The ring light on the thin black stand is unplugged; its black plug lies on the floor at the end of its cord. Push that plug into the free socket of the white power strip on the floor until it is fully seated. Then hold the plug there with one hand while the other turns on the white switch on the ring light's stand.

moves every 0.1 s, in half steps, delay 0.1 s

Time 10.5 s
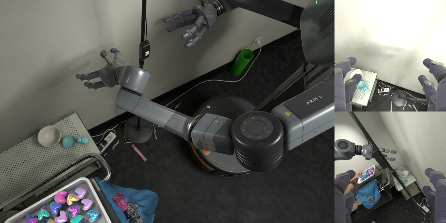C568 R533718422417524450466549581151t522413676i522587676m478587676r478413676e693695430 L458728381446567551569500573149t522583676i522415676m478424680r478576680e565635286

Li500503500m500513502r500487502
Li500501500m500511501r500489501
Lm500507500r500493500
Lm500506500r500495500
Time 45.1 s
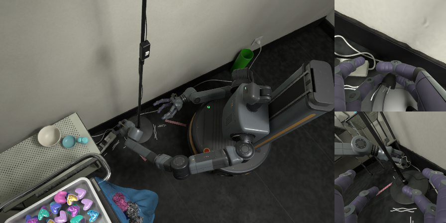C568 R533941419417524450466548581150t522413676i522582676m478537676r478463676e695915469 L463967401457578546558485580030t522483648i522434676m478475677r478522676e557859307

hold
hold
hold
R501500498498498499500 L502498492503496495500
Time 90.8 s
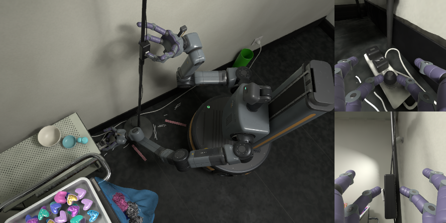C568 R504709399426450455447500585150t522413676i522582676m478530675r478469676e564849441 L438979377415553498497500600125t522563676i522418676m478476677r478524677e563883323

Rr500508499
Rm500490500r500511498
Rm500487498r500514496
Rm500485496r500515496
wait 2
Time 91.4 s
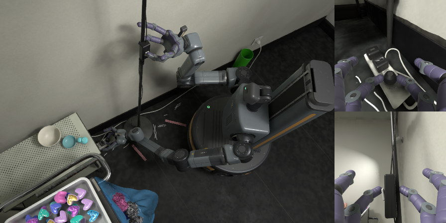C568 R504710399426450455448501585150t522413676i522582676m478530678r478471677e564849441 L438979377415553498497500600125t522563676i522418676m478476677r478524677e563883323

hold
Rm500487497r500511498
hold
Rr500512498
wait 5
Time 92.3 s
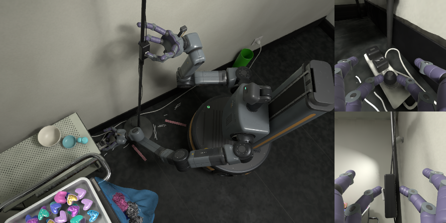C568 R504710399426450455447500585150t522413676i522582676m478530678r478471678e564849441 L438979377415553498497500600125t522563676i522418676m478476677r478524677e563883323

hold
R500498500498500499500
R500498500495500497500
R500496500493500497500
R500496500493500497500
R500496500493500497500
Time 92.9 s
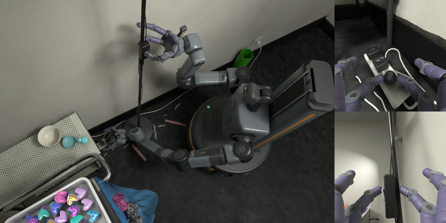C568 R504709399425450456448504585150t522413676i522582676m478530678r478471678e564849439 L438979377415553498497500600125t522563676i522418676m478476677r478524677e563883323

R500494500493500497500
R500494500495500497500
R502494501495500497500
hold
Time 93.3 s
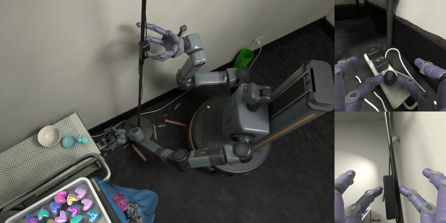C568 R503709399424451458448509585150t522413676i522582676m478529678r478473677e564848437 L438979377415553498497500600125t522563676i522418676m478476677r478524677e563883322

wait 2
Rm500511500r500489500
hold
Rm500512501r500489501
Rm500510500r500490500
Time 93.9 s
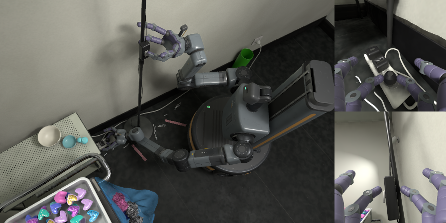C568 R504708399424450459448510585150t522413676i522582676m478538678r478465678e564848437 L438979377415553498497500600125t522563676i522418676m478476677r478524677e563883323

Rm500504499r500493499
Rm500501498
hold
Rr500500499
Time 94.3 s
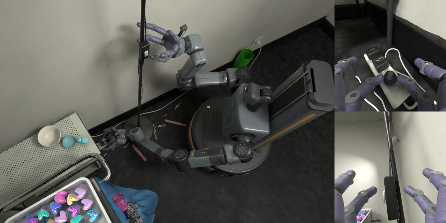C568 R504709399424450459448510585150t522413676i522582676m478543677r478458677e564848437 L438979377415553498497500600125t522563676i522418676m478476677r478524677e563883323

Rt500501500r500500499
hold
hold
Lm500490500r500510500
Lm500491500r500509500
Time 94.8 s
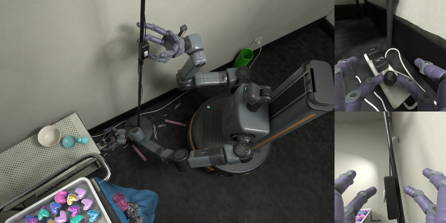C568 R504709399423450459448510585149t522414676i522582676m478543676r478457676e564848437 L438979377415553498497500600125t522563676i522418676m478476677r478524677e563883323

Lm500491499
R500500500 L500500500m500491500r500509500
Lm500496500r500509499
Lm500499500r500509499
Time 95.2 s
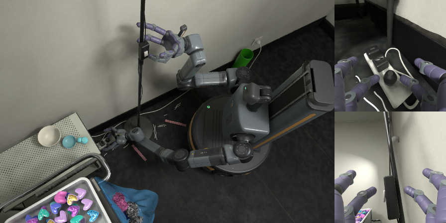C568 R504709399423451459448510585149t522414676i522582676m478543676r478457676e564848437 L438979377415553498497500600125t522563676i522418676m478465676r478535677e563883323

Lr500501499
Lr500497500
Lr500495500
hold
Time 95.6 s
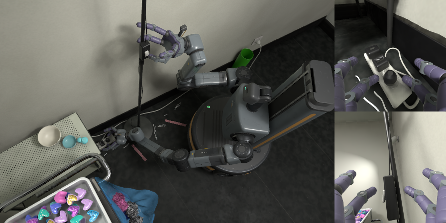C568 R504709399423451459448510585149t522414676i522582676m478543676r478457676e564848437 L438979377415553498497500600125t522563676i522418676m478465676r478537676e563884323

hold
R509506504 L500488500
R520512510e500516513 L500472500
R533520518 L498452499e484462472
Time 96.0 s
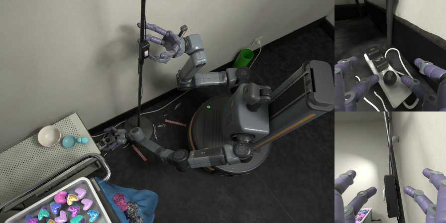C568 R506710400423450459448510585149t522414676i522582676m478543676r478457676e564850438 L438976377415553498497500600125t522563676i522418676m478465676r478535676e562882321

R544528524 L501440498
R549530526 L507432495500502500500
R549530526 L514434489500504500500
R549530526 L519436483500506500500
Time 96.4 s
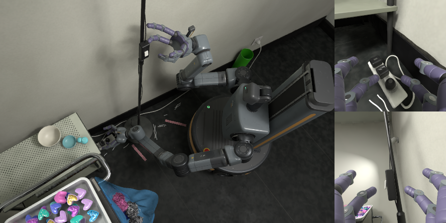C568 R515716405424450459448510585149t522414676i522582676m478543676r478457676e564855440 L439964376415553499498500600125t522563676i522418676m478465676r478535676e559874314

R549532526500500500500 L523438480500508500500
R546530525 L522442482500508500500
R540526522 L519448483500508500500
R528518516 L515462487
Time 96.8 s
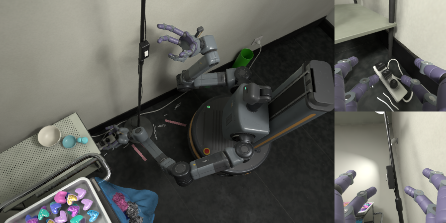C568 R525723411424450459448510585149t522414676i522582676m478543676r478457676e566862442 L444951372415553503504500600125t522563676i522418676m478465676r478535676e560864300

R516510508 L509478491500502500500
R507504503 L504492497
R504500502
hold
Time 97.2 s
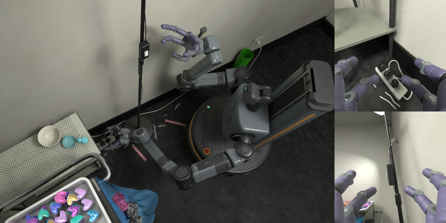C568 R528725412424450459448510585149t522414676i522582676m478543676r478457676e566865443 L446946371415553505506500600125t522563676i522418676m478465676r478535676e561860294

hold
hold
hold
hold
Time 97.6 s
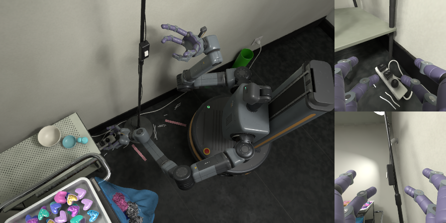C568 R528725412424450459448510585149t522414676i522582676m478543676r478457676e566864443 L446947371415553505506500600125t522563676i522418676m478465676r478535676e561860294

R500500500
hold
hold
hold
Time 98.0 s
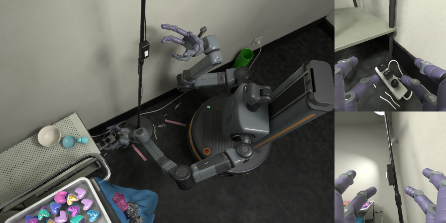C568 R528725412424450459448510585149t522414676i522582676m478543676r478457676e566865443 L446947371415553505506500600125t522563676i522418676m478465676r478535676e561860294

done
